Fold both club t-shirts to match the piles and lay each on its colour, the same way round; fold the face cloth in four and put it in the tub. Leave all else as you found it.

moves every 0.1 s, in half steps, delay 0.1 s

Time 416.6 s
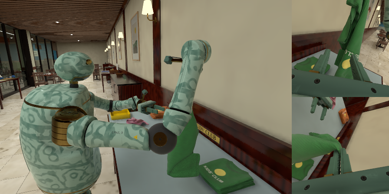C513 R544526437505550587503413550004e511560367 L520573474572504431431501428048e432593562

L489492473498472497500
L489494476496474498500
L490496477496480498500
L492496483498484497500
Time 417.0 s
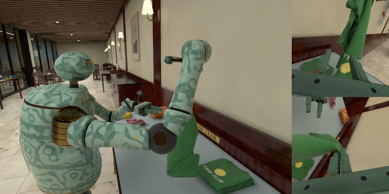C513 R544526437505550587503413550004e511560367 L518572468584501446446500416044e433610546

L495496491
L496498495500496500500
L499498498
hold
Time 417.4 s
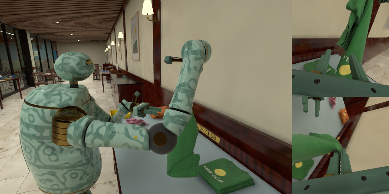C513 R544526437505550587503413550004e511560367 L517571466588499453453500412044e434615539

hold
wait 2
L502500499500500500497
L510500493
L521500484
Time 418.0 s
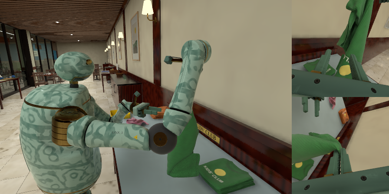C513 R544526437505550587503413550004e511560367 L517571466588499453453500412042e434616539

L530498477
L538498473
L544498471
L545500470
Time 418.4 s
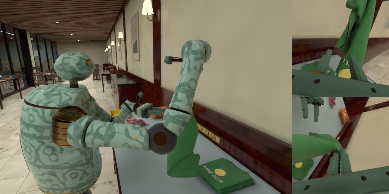C513 R544526437505550587503413550004e511560367 L523571462588499453453500412041e440615534

L546500472500500500497
L542500475
L535500480
L526500485
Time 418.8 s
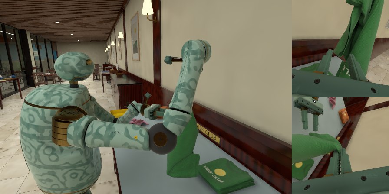C513 R544526437505550587503413550004e511560367 L533571456588500453453500412038e447614527

L515498491
hold
hold
hold
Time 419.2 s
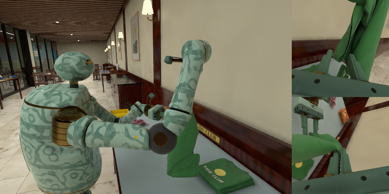C513 R544526437505550587503413550004e511560367 L537571453588499452452500412038e449612525

L498500501500500500487
hold
hold
hold
L497498500500500500487
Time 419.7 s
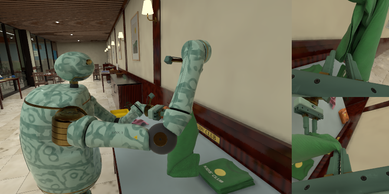C513 R544526437505550587503413550004e511560367 L537571454588500452452500412025e449613525

hold
hold
hold
L500500500500500500494
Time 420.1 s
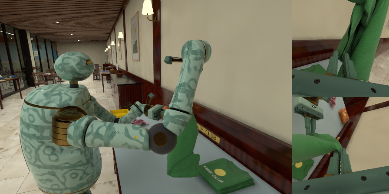C513 R544526437505550587503413550004e511560367 L537571454588500452452500412012e449613525

L500500500500500500494
hold
hold
L497498500
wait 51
R500500500501500502500 L495496506507500500500
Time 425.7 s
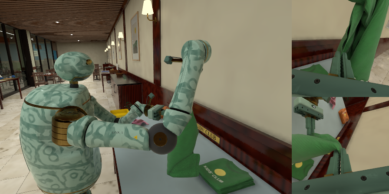C513 R544526437505550587503413550004e511560367 L537571454588500452452500412003e449613525

L491494515512500499500
R498502501504500502500 L489490519516500498500
R498502501504500502500 L486488521519500498500
R499502498504502502500 L486484524520500497500
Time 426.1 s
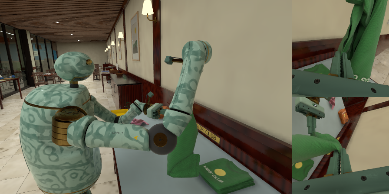C513 R544526437505549587504413548004e511561367 L536570456588502452452506412003e450610529

R499504498502502503500 L484478525523500497500
R497506500504502505500 L484474528525500496500
R498508501505502504500 L483470531528500496500e510448545
R498510501505502504500 L483466531528500496500e513442546
